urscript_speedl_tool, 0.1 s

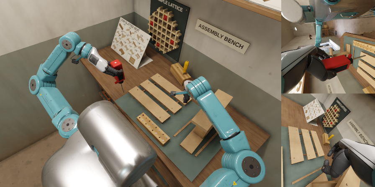R 218 633 505, 1 100 3, 21 -3 98, 7, tips 18 32 107, 18 63 108, 6 45 72. L -111 507 576, 68 61 40, -50 0 86, 36, tips 17 -21 124, 23 -72 126, 7 -72 125. Base. Camera 959, 0 77 64, 100 0 0

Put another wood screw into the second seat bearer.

speedl(in_tool([0.217, 0.004, 0.150, 0.01, 0.01, -0.21]), a=5) # right
rq_move(234) # right
set_thumb([0.000, 0.000, 0.000]) # right
set_index([0.000, 0.000, 0.000]) # right
set_middle([0.000, 0.000, 0.000]) # right
speedl(in_tool([0.000, 0.000, 0.000, 0.00, 0.00, 0.00]), a=5) # left
rq_move(201) # left
set_thumb([0.000, 0.000, 0.000]) # left
set_index([0.000, 0.000, 0.000]) # left
set_middle([0.000, 0.000, 0.000]) # left
set_base([0.000, 0.000, 0.00])
